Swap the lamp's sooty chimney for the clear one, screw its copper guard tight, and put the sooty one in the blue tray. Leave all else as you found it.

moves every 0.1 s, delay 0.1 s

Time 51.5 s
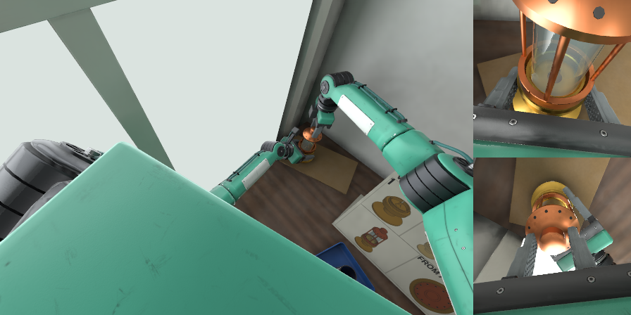C557 R574655382500600499499499400040e594585292 L578684384580549536541500409076e471647295

R500499499501446500500e498495503
R500499498501446500500
R500498498500446499500
R499498499500446499500
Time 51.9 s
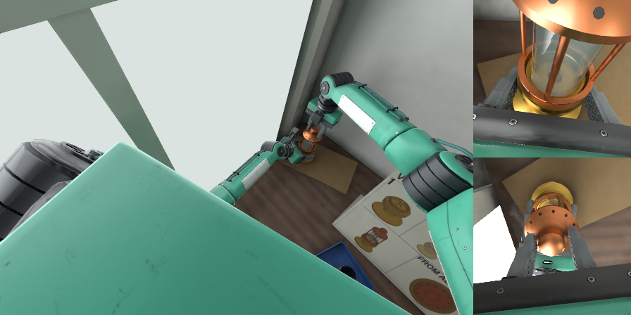C557 R574655382500600499580499440040e594583292 L578684384580549536541500409076e471647295

R499498499500450500500
R500498498500470500500
R500499498500490500500
hold
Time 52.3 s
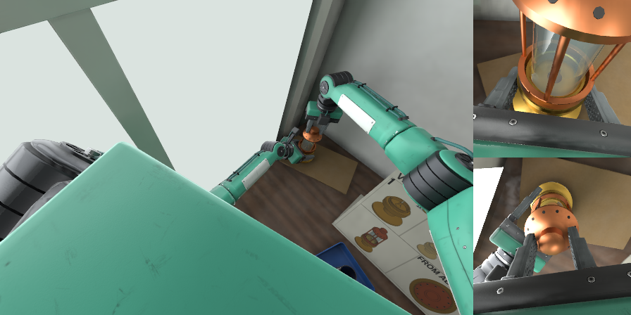C557 R574655382501600500599499483040e594582292 L578684384580549536541500409076e471647295

R499499498500500500460
hold
hold
hold
